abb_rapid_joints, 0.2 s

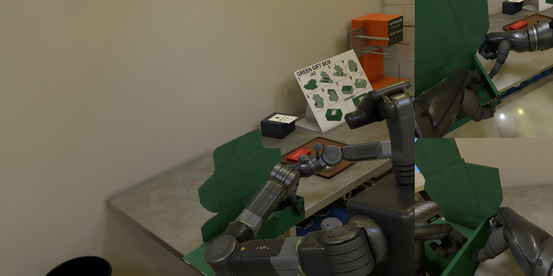R joints 82 49 -81 94 112 -21 23, 588 -72 62, -8 82 -57, 96 22 17, 59, tips 11 -4 124, 15 95 125, 6 44 75, -10 40 66, -22 39 60. L joints 79 23 -68 108 50 -80 83, 501 -48 39, -12 -40 -91, -99 7 10, 38, tips 18 -11 123, 15 -83 126, 6 -44 70, -10 -41 62, -22 -40 57. Torso joints 181. Base. Camera -533 926 914, 77 -51 -38, -60 -79 -14
T_ROB_R: MoveAbsJ [82.1,49.2,-81.0,94.3,112.2,-21.0,22.7], vmax, fine, tool0;
T_ROB_R: g_MoveTo 58.7;
T_ROB_R: Set_thumb [11.0,-4.2,123.9];
T_ROB_R: Set_index [15.1,95.0,125.3];
T_ROB_R: Set_middle [6.1,43.9,74.7];
T_ROB_R: Set_ring [-9.6,40.0,66.3];
T_ROB_R: Set_little [-21.6,38.7,59.7];
T_ROB_L: MoveAbsJ [78.9,22.6,-67.8,108.4,49.9,-80.3,82.6], vmax, fine, tool0;
T_ROB_L: g_MoveTo 37.6;
T_ROB_L: Set_thumb [18.3,-10.7,122.9];
T_ROB_L: Set_index [14.8,-82.6,125.7];
T_ROB_L: Set_middle [6.1,-44.0,69.6];
T_ROB_L: Set_ring [-10.1,-41.1,62.4];
T_ROB_L: Set_little [-21.5,-39.9,56.7];
Set_torso [181.0];
Set_base [0.0,0.0,0.0];

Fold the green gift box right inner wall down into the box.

T_ROB_R: MoveAbsJ [83.4,48.8,-83.4,95.3,109.4,-18.5,26.1], vmax, fine, tool0;
T_ROB_R: g_MoveTo 43.1;
T_ROB_R: Set_thumb [21.6,3.4,124.8];
T_ROB_R: Set_index [15.8,94.5,125.4];
T_ROB_R: Set_middle [6.2,43.9,74.8];
T_ROB_R: Set_little [-21.4,38.6,59.7];
T_ROB_L: MoveAbsJ [77.9,22.1,-68.3,108.2,49.7,-79.0,82.0], vmax, fine, tool0;
T_ROB_L: g_MoveTo 35.8;
T_ROB_L: Set_thumb [19.0,-13.8,123.0];
T_ROB_L: Set_index [20.7,-86.3,126.6];
T_ROB_L: Set_middle [6.1,-44.0,69.3];
T_ROB_L: Set_ring [-10.2,-41.3,61.7];
T_ROB_L: Set_little [-21.2,-39.9,56.9];
